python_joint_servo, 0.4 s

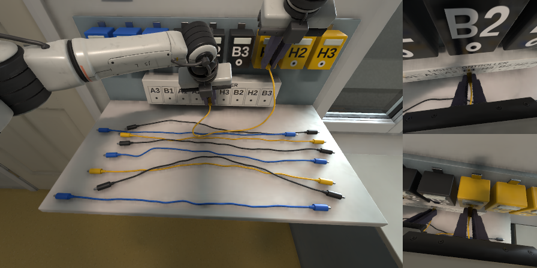R joints 113 29 -97 81 -94 79 -128, 634 -150 192, 50 1 -87, 2 -100 0, 12. L joints 94 14 -92 79 -112 72 -107, 630 7 61, 51 -10 -86, 2 -99 12, 12. Torso joints 318. Base. Camera 151 5 407, 69 4 -73, 6 -100 0
right.servo_j([1.979, 0.511, -1.695, 1.420, -1.637, 1.371, -2.235])
right.gripper.move(0.012)
left.servo_j([1.640, 0.243, -1.604, 1.385, -1.961, 1.262, -1.876])
left.gripper.move(0.012)
torso.move(0.318)
base.move(0.000, 0.000, 0.000)

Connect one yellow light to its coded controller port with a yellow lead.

right.servo_j([1.979, 0.511, -1.693, 1.415, -1.628, 1.376, -2.247])
right.gripper.move(0.027)
left.servo_j([1.640, 0.244, -1.601, 1.384, -1.950, 1.263, -1.888])
left.gripper.move(0.023)
